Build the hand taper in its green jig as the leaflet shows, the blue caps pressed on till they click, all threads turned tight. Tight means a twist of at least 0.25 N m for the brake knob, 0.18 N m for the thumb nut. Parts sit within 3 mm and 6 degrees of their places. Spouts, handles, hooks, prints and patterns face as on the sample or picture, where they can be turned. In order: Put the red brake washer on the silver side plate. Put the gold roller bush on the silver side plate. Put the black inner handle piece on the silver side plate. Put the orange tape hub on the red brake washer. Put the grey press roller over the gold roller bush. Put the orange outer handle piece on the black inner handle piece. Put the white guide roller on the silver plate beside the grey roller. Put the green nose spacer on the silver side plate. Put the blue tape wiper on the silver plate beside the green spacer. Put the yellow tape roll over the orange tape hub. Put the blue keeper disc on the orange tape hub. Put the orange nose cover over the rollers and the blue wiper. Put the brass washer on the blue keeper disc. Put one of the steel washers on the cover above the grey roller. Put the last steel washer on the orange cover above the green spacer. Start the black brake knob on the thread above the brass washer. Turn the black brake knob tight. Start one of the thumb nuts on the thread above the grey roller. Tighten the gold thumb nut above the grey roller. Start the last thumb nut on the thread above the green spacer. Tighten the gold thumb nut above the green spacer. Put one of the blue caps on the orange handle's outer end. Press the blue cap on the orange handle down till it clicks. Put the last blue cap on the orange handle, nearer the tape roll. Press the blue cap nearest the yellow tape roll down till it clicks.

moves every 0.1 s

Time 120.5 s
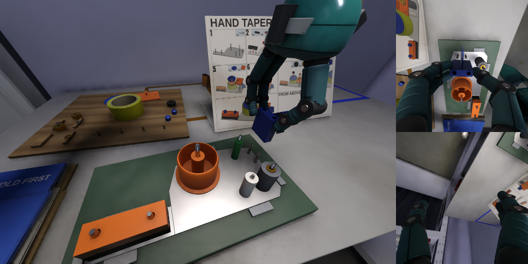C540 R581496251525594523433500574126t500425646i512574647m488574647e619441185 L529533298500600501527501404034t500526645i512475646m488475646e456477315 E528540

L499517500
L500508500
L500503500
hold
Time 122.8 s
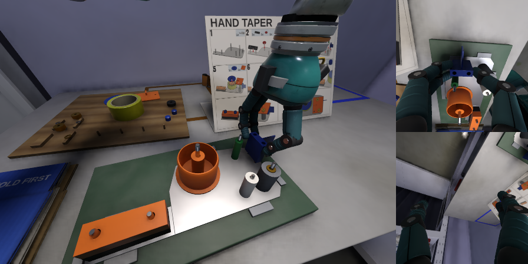C540 R581496251525594523433500574126t500425646i512574647m488574647e619441185 L529547298498600496532497405034t500526645i512475646m488475646e457484314 E528540

L500508500
L500503500500499500500
L500501500
hold
hold
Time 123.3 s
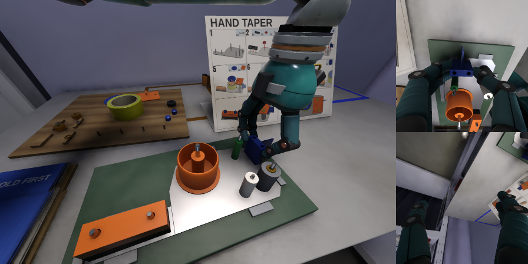C540 R581496251525594523433500574126t500425646i512574647m488574647e619441185 L529548298498600496532497405034t500526645i512475646m488474647e457485314 E528540

Lt500493498i500505499m500505499
Lt500501500i500501500m500501500
Lt500501500i500499500m500499500
Lt500502500i500497500m500497500
Lt500503500i500496500m500496500
Lt500508500i500492500m500492500
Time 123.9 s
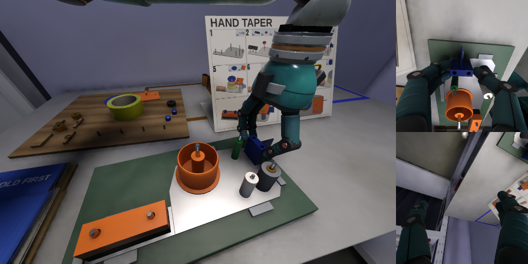C540 R581496251525594523433500574126t500425646i512574647m488574647e619441185 L529548298498600496532497405040t500530646i512472646m488472647e457485314 E528540

Lt500515500i500484500m500484500
Lt500521500i500478500m500478500
Lt500525500i500474500m500475500
Lt500523500i500475500m500475500
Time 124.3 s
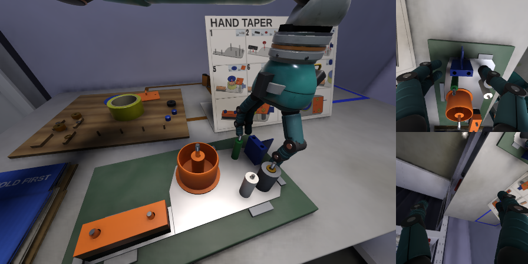C540 R581496251525594523433500574126t500425646i512574647m488574647e619441185 L529548298498600496532497405076t500547646i512454647m488454647e457485314 E528540

Lt500516499
Lt500510499m500492499
hold
Lt500502500
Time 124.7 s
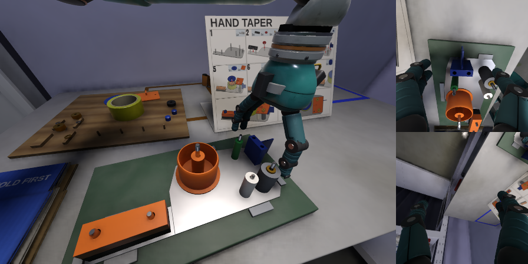C540 R581496251525594523433500574126t500425646i512574647m488574647e619441185 L529548298498600496532497405116t500567646i512434647m488434647e457485314 E528540

hold
hold
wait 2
L500497500
L500491500501500499500
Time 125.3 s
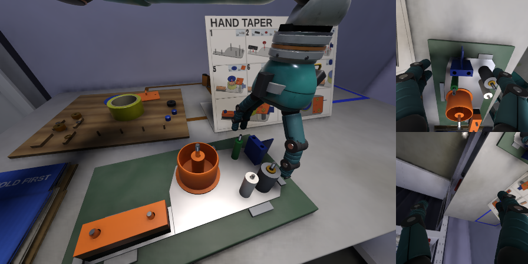C540 R581496251525594523433500574126t500425646i512574647m488574647e619441185 L529548298498600496532497405118t500569646i512434647m488434647e457485314 E528540

L500482500502500499500
L499473499503500499500
L500467499503500499500
L500465500
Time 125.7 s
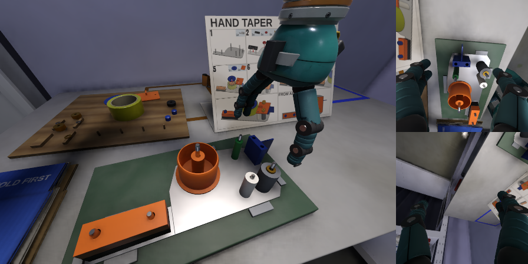C540 R581496251525594523433500574126t500425646i512574647m488574647e619441185 L529537298500600500532500405118t500569646i512434647m488434647e456479315 E528540

L492468503500499500500
L479476509500496500500
L464486515500493500500
L452497520499491500500
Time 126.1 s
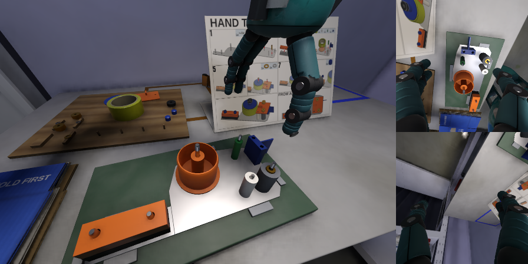C540 R581496251525594523433500574126t500425646i512574647m488574647e618441185 L521526302500600501538501407118t500569646i512434647m488434647e447473318 E528540

L446504523499489501500
L445506524500488501500
L445506525500489500500
L445506526500489500500
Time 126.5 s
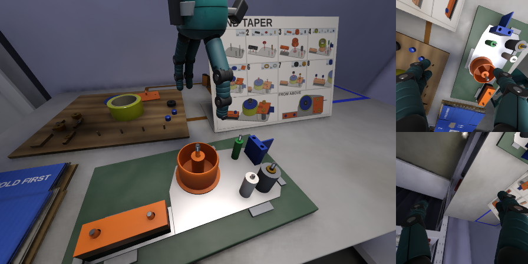C540 R581496251525594523433500574126t500425646i512574647m488574647e619441184 L497528312500600500553500415118t500569646i512434647m488434647e422472317 E528540

L446506528500488500500
L448506531500488501500
L449507533500489501500
L450506534500489500500
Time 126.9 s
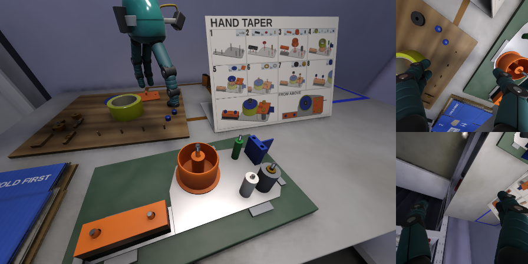C540 R581496251525594523433500574126t500425646i512574647m488574647e619441185 L476531323500600500565500424118t500569646i512434647m488434647e400469310 E528540

L450506535500488500500
L450506535500488500500
L451507535500489500500
L453508534500489500500e483490487
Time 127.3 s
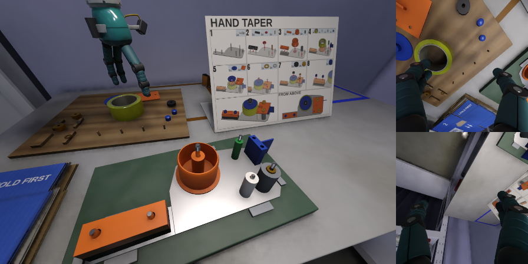C540 R581496251525594523433500574126t500425646i512574647m488574647e619441185 L451534340500600500579500438118t500569646i512434647m488434647e388465302 E528540

L460512528501491500500
L472519520501494500500
L484522512500496501500
L494518505
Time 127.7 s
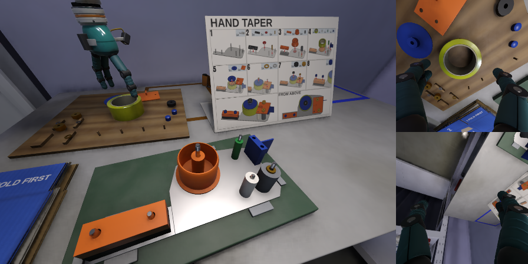C540 R581496251525594523433500574126t500425646i512574647m488574647e619441185 L438541350500600500585500447118t500569646i512434647m488433647e385465300 E528540

L499511501
hold
L500501499
hold
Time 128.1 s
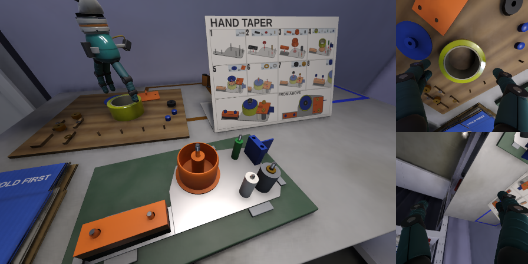C540 R581496251525594523433500574126t500425646i512574647m488574647e619441185 L438544350500600500585500447118t500569646i512434647m488433647e385466300 E528540

hold
L501504501500500499500
L502509502
L502515501
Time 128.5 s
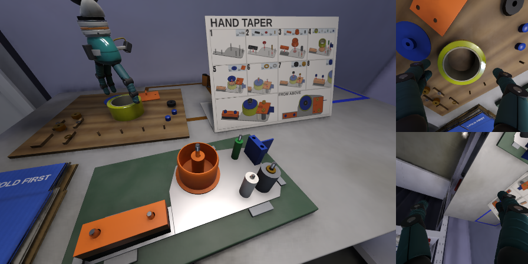C540 R581496251525594523433500574126t500425646i512574647m488574647e619441185 L438545350500600500585500447118t500569646i512434647m488433647e385467301 E528540

L501517501
L500514500
L500510500
hold
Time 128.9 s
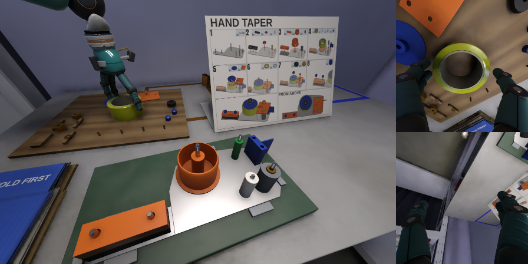C540 R581496251525594523433500574126t500425646i512574647m488574647e619441185 L438552350500600500585500447118t500569646i512434647m488433647e386470301 E528540

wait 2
Lt500494500i500504500m500505500
hold
Lt500495500i500504500m500505500
Li500504500m500505500
Lt500498500m500505500
Lt500498500i500504500m500505500
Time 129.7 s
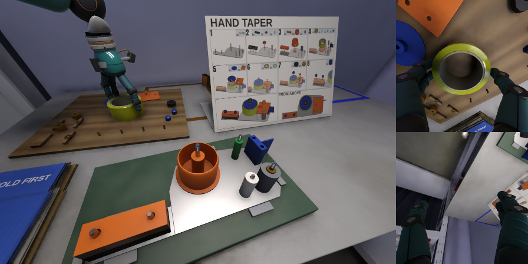C540 R581496251525594523433500574126t500425646i512574647m488574647e619441185 L438552350500600500585500447102t500561646i512441647m488442647e386471301 E528540

Lt500497500i500504500m500505500
Lt500497500m500499500
Lt500497500i500504500m500499500
Lt500502500i500504500
Lt500494501m500505501
Lt500478501i500515501m500517501
Lt500463498i500525500m500528500
Lt500460496i500530499m500531499
L500498500t500460495i500531498m500532498
